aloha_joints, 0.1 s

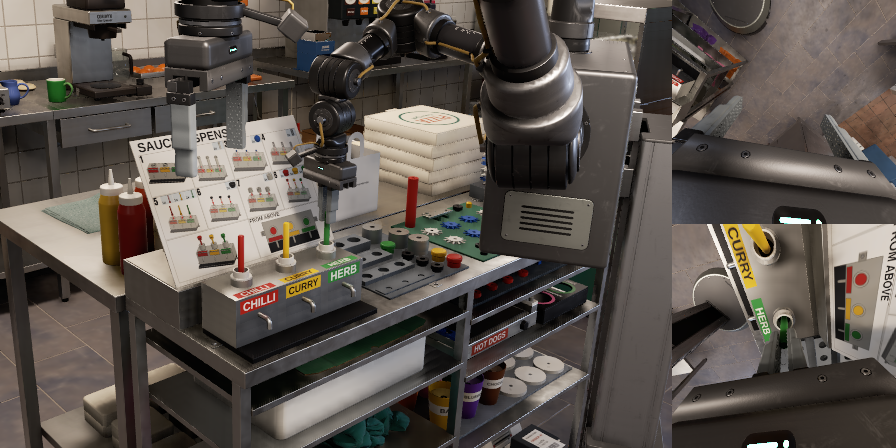R joints 103 32 -117 112 -67 2 -73, 486 -235 192, 2 1 -100, 87 -49 1, 11. L joints -6 142 9 103 -74 49 117, 386 501 523, 0 0 -100, 0 100 0, 110. Torso joints 925. Base. Camera 23 1252 746, 27 -90 -34, -95 -30 3
[-0.098, 2.471, 0.158, 1.800, -1.295, 0.863, 2.051, 1.00, 1.799, 0.562, -2.046, 1.956, -1.165, 0.037, -1.273, 0.10, 0.925, 0.000, 0.000, 0.000]

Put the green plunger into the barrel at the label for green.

[-0.107, 2.482, 0.159, 1.786, -1.296, 0.873, 2.043, 1.00, 1.802, 0.552, -2.080, 1.941, -1.132, 0.041, -1.282, 0.06, 0.922, 0.000, 0.000, 0.000]
